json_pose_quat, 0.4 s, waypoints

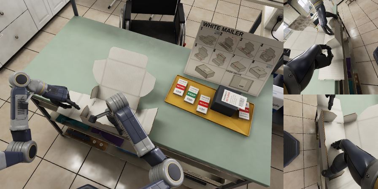R 476 -52 890, -22 -32 -92, 55 74 -39, 96, tips 15 -8 122, 21 106 124, 4 107 125, -13 107 122, -28 103 103. L 473 211 896, 4 -10 -99, -38 92 -11, 0, tips 33 -78 95, 29 -110 122, 5 -40 64, -10 -38 59, -22 -37 54. Base. Camera 159 -271 1753, 51 17 -84, 37 -93 4
{"right": {"position": [0.476, -0.052, 0.890], "rotation": [0.057, -0.308, -0.930, 0.189], "gripper": 0.096, "thumb": [0.015, -0.008, 0.122], "index": [0.021, 0.106, 0.124], "middle": [0.004, 0.107, 0.125], "ring": [-0.013, 0.107, 0.122], "little": [-0.028, 0.103, 0.103]}, "left": {"position": [0.473, 0.211, 0.896], "rotation": [0.012, -0.196, 0.979, -0.053], "gripper": 0.000, "thumb": [0.033, -0.078, 0.095], "index": [0.029, -0.110, 0.122], "middle": [0.005, -0.040, 0.064], "ring": [-0.010, -0.038, 0.059], "little": [-0.022, -0.037, 0.054]}, "base": [0.000, 0.000, 0.000]}

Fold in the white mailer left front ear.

{"right": {"position": [0.474, -0.054, 0.882], "rotation": [0.066, -0.306, -0.927, 0.206], "thumb": [0.015, -0.008, 0.123], "middle": [0.004, 0.110, 0.125], "little": [-0.028, 0.105, 0.102]}, "left": {"position": [0.510, 0.185, 0.958], "rotation": [0.049, -0.121, 0.990, -0.060], "thumb": [0.033, -0.079, 0.095], "ring": [-0.010, -0.037, 0.059]}}
